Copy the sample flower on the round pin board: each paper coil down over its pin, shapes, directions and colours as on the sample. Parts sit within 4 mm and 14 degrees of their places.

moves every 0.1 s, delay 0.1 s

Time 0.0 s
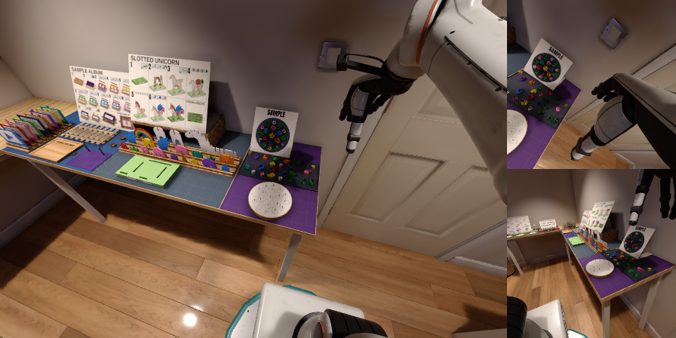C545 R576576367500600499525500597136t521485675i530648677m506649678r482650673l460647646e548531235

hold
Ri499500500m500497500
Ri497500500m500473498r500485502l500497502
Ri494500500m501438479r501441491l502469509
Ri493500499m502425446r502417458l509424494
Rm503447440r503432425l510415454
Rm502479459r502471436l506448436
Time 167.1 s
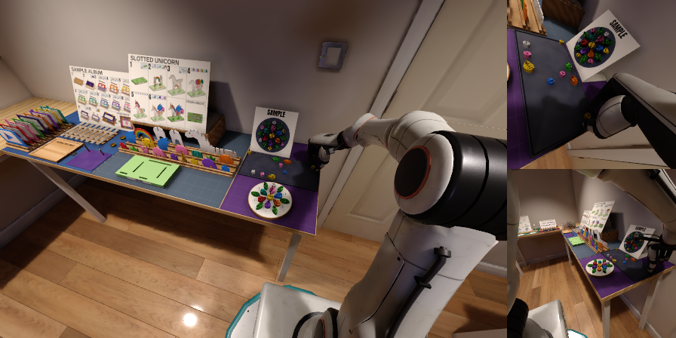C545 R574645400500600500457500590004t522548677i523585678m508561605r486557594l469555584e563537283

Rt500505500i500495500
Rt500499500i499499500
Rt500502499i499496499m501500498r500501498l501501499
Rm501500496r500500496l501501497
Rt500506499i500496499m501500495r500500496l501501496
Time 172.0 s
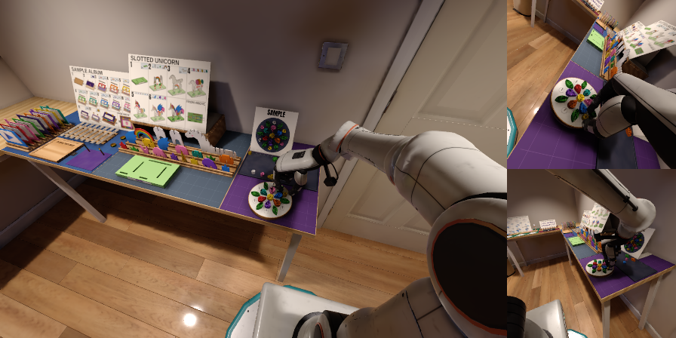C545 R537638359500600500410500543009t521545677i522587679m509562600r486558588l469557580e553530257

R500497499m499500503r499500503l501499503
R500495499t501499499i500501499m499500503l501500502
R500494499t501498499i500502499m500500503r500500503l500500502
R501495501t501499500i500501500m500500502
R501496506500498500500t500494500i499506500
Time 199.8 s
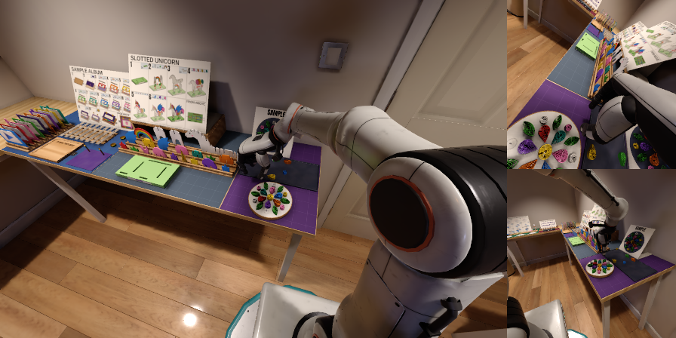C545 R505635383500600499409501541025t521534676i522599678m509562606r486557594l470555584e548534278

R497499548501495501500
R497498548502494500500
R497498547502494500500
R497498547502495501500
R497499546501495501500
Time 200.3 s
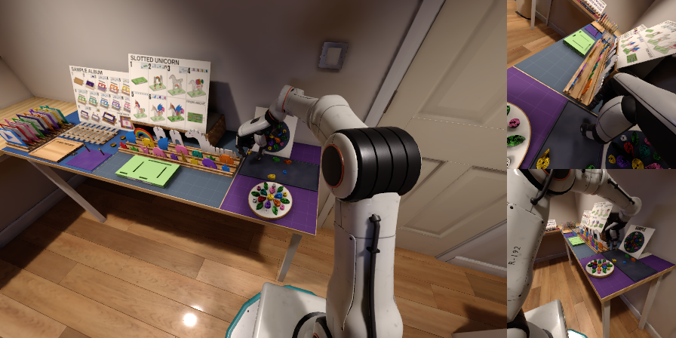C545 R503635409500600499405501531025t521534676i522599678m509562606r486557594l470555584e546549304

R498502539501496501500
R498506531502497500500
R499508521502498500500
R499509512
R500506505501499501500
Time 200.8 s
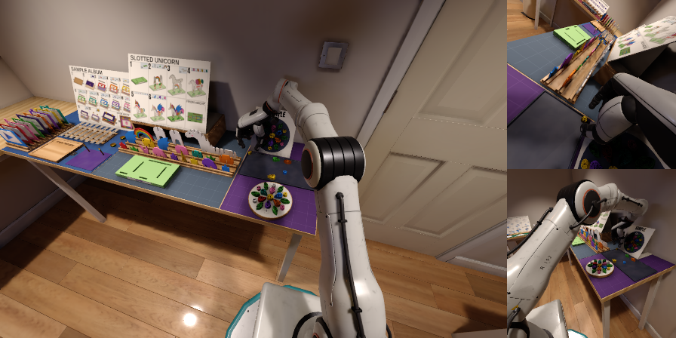C546 R495640425500600499403501525025t521534676i522599678m509562606r486557594l470555584e539566319

R500503501
hold
hold
hold
hold
hold
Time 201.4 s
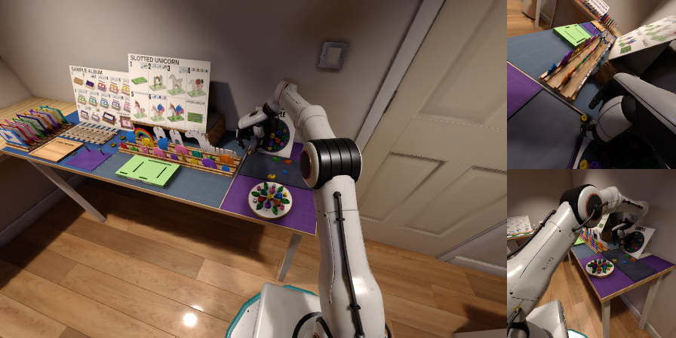C545 R502640425500600500403500524025t521534676i522599678m509562606r486557594l470555584e545565319

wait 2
R502498500503500499500t500505500i500495500
R504498500506500498500
R504499500508500498500t500505500i500495500
R504501500508500498500t500504500i500495500
R504503500506500499500t500503500
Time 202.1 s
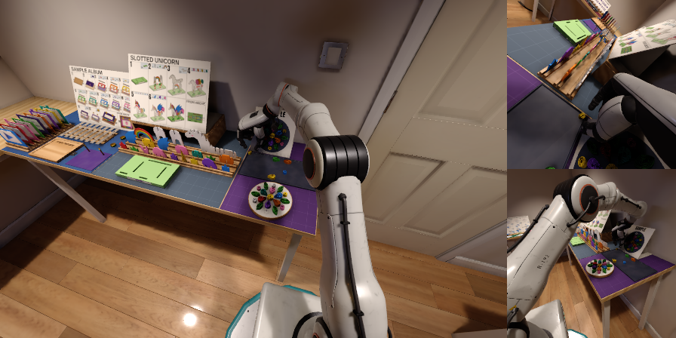C545 R503640426503599510403500524016t521540676i522593678m509562606r486557594l470555584e545559315

R503504500504500499500t500499500i500498500
R502505499t500503499i500496499m500500497r500500498l500501498
R501504499501500500500t500499500i500498500m499500500r499500500l500500501
R501503499t500503500i500496499m500500498r500500498l500500499
R501502498t500502500m500500496r500501497l500500497
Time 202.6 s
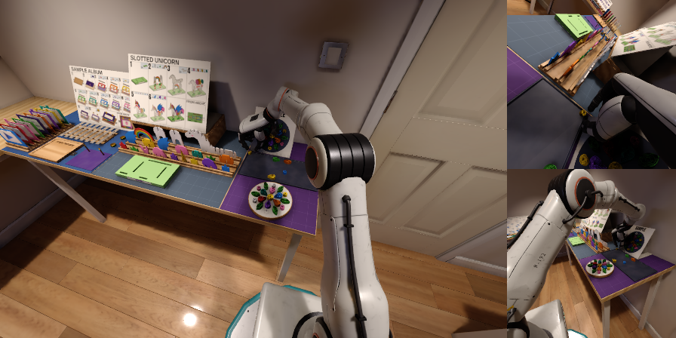C546 R497644427503599513403500524012t521542676i522589678m509562604r486557593l470556584e539559314

R503501496t500500501i500501500m500500501r500500501l500500501
R506500493t500500501
R508499491i499503501
R509499490
R509498490
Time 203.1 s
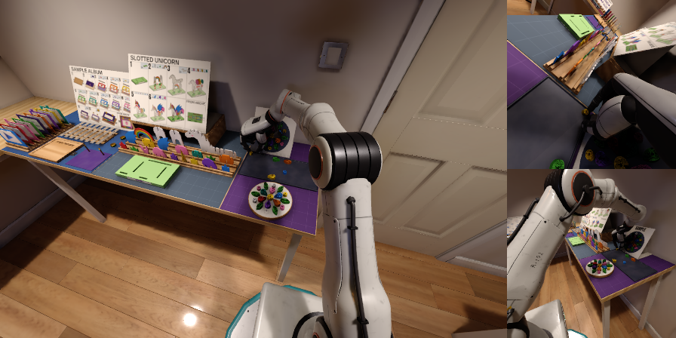C545 R507644424503599514403500524012t521543677i522590678m509562605r486557594l469556585e546555311

R508499491499500500500
R502500493495500501500
R496502495491500502500
R496503498491500502500
R499501500493500502500
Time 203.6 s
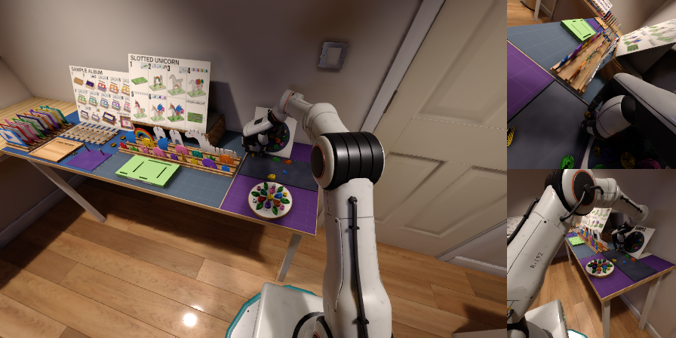C545 R507645420501600504403500524012t522543677i522590678m509562605r486557594l469556585e547557313

R501499500496500501500i501500500m499500500
hold
hold
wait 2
R500500501
R499500503t500505500i500497500
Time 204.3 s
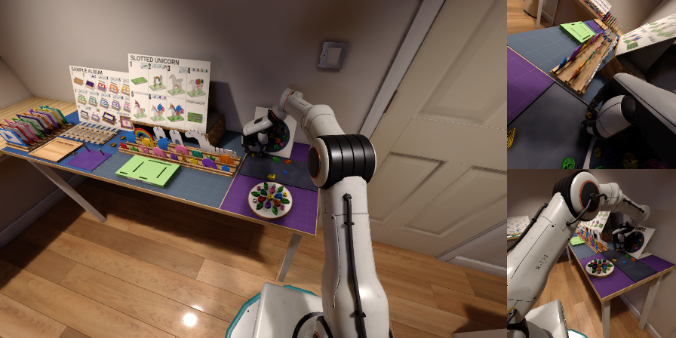C545 R507645420500600500403500524012t521543677i523590678m508562605r486557594l469556585e547560316

R500500502t500507500i501495500
Ri501494500
Rt500506500i501494500
Rt500506500i500495500
R500499499t500503499i500498499
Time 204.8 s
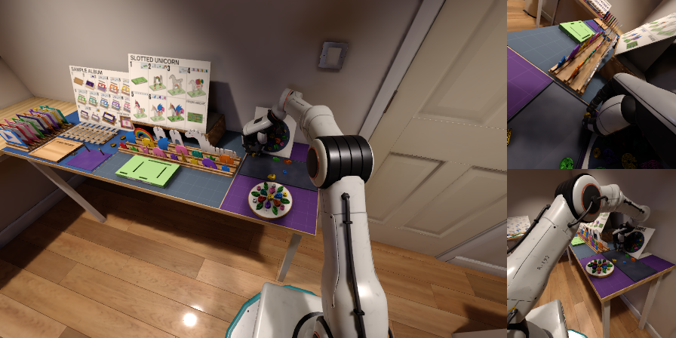C545 R507645421500600500403500524002t522550678i524584679m508562605r486557594l469556585e547561316

Rt500504498i500496498m500500497r500500497l501500497
Rm500500496r500500496
Ri499496499m501500495r500500496l501501496
Rm501500496r500501496l500501497
Rm501500496l500501497
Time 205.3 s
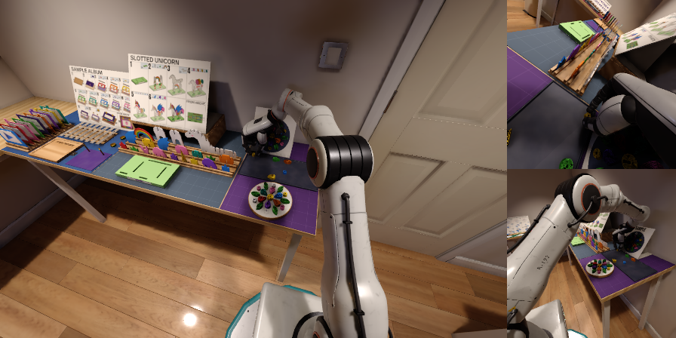C545 R507645421500600500403500524001t521550677i523584678m509562601r486557590l470556581e547561316

R501498499
R501496499m500500498r500501498
R501493499
R500488499
R500483498
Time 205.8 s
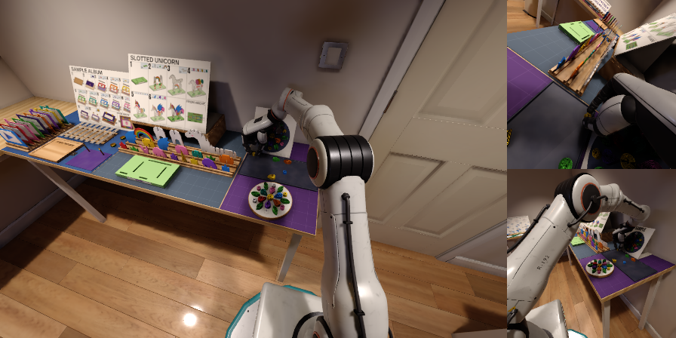C545 R507644421500600500403500524001t521550677i522584678m509562597r486558586l470557578e547560316

R501481492
R503483484499501500500
R505487473499502500500
R506491463500502500500
R507494454500502500500
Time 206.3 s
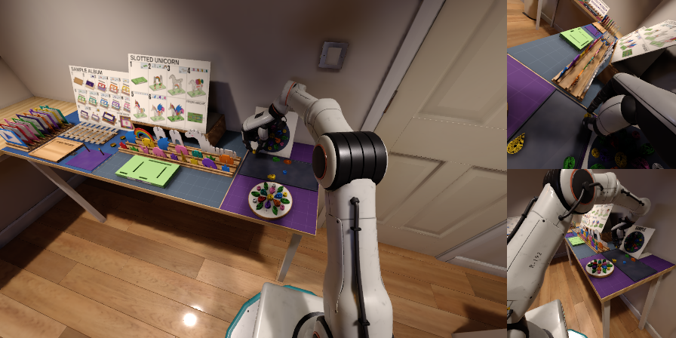C546 R501637413500600500403500526001t521550677i522584678m509562597r486558586l470557578e542551305

R508497448499502500500
R509499445499502500500
R508500445499503500500
R508499446499503500500
R509499445499502500500
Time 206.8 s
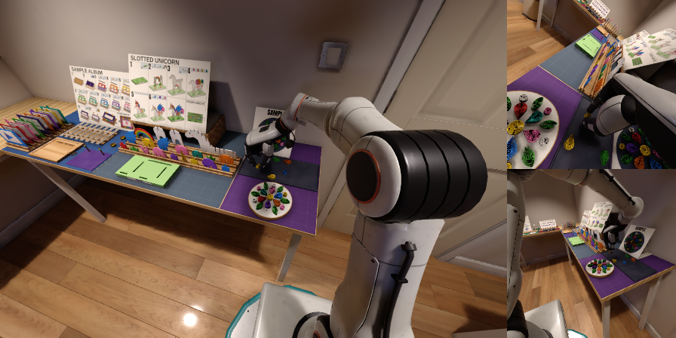C545 R512635385500600501405499531001t521550677i522584678m509562597r486558586l470557578e550535278

R509499446498502500500
R508500446498502500500
R508500446498502499500
R508499447499502499500
R507500454498502500500
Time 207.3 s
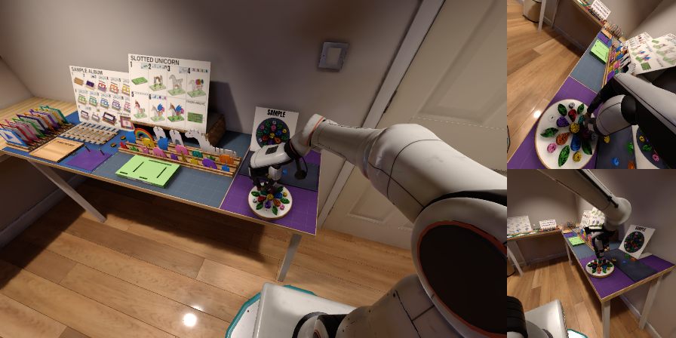C545 R516635356500600501407499536001t521550677i522584678m509562597r486558586l470557578e551530250

R505501464498502500500
R504501476t499504499
R503501486
R502501494
hold
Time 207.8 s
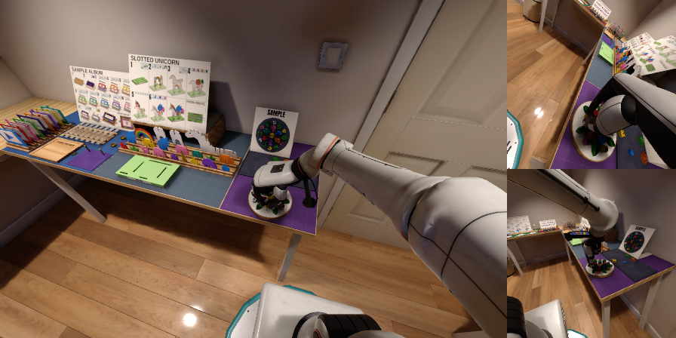C545 R519636342500600501408499538001t520550677i522583678m509562597r486558586l470557578e551530238

hold
R500499500
hold
hold
hold
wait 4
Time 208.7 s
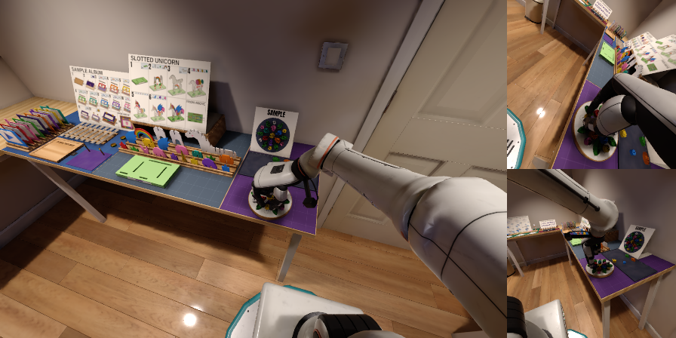C545 R519636342500600500407500538001t520550677i522583678m509562597r486558586l470557578e551530239

R501500500
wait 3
R500500499500499500500
R499500498500497500500
R499500498500496500500
R500501498500497500500
R500502499
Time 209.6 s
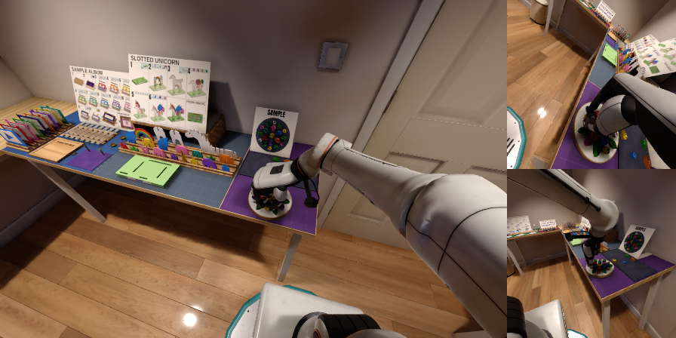C545 R518636341500600500406500534001t520550677i522583678m509562597r486558586l470557578e552530240

R500503499t501503499i501497499
R500503499t500501500i500499500
R501503499t500499500i500501500
Rt500499500
Rt500498500i500502500
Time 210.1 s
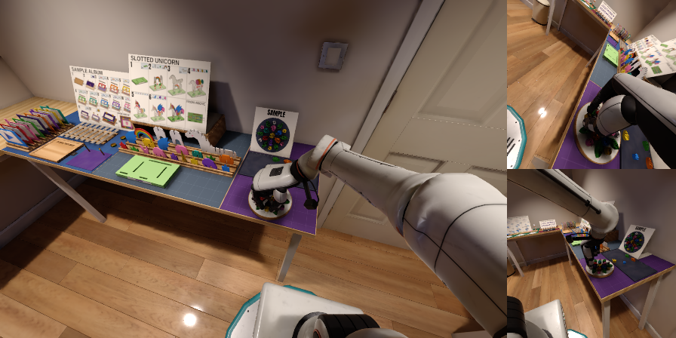C545 R518638341500600500406500534003t520549677i522584678m509562597r486558586l470557578e552530240

R500500500t500498500i499503500
Rt500497500i499504500
Rt501497500i500502500m500500503r500500503l500500502
Rt501499500i500501500
Rm500500503l500500502
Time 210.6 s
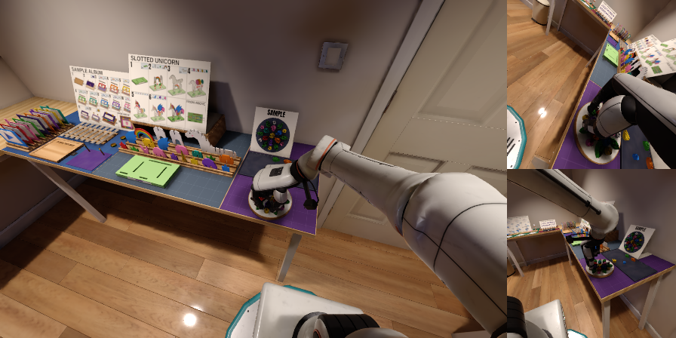C545 R518638341500600500406500534008t520545677i522588678m509562599r486558588l469557580e552530241

R501497500m499500503r500500503l500500502
R501495500t501498500i500501500m499500503l500500502
R501495499t501497500i499502500m500500503r499500503l500500502
R500493499t500498500i499501500m500500503r500499502
R500482499t500494500i499506500r500499502l501499501
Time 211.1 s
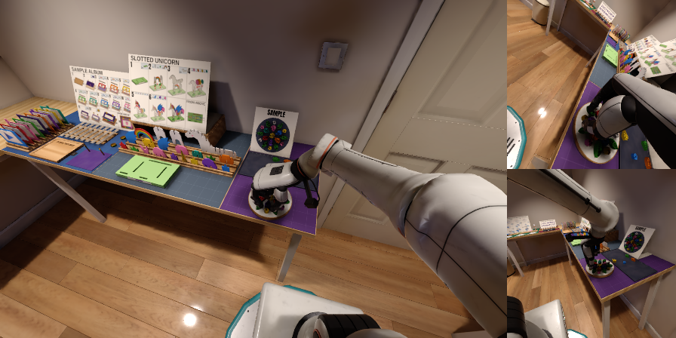C545 R518636341500600500406500534011t521543677i522589678m509562604r486558592l469557583e552530239

R501470500t500489500i500511500l501499501
R501462500t500485500i500516500l501499501
R501462499t500488500
R500467499i499507500
R500475500
